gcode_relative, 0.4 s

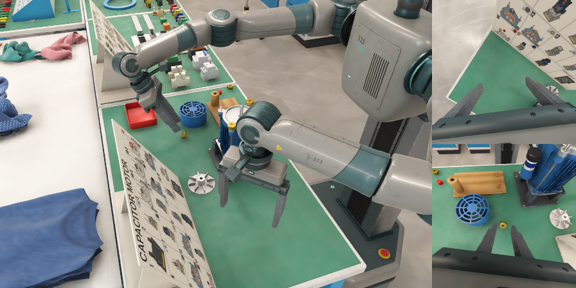R 701 -169 884, -48 14 -87, 28 96 0, 39. L 632 292 949, 1 0 -100, 71 -71 1, 122. Base. Camera 878 769 1621, -24 -71 -66, -95 32 0

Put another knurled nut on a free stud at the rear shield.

T1 G91 G1 X0.4 Y-0.2 Z-2.4
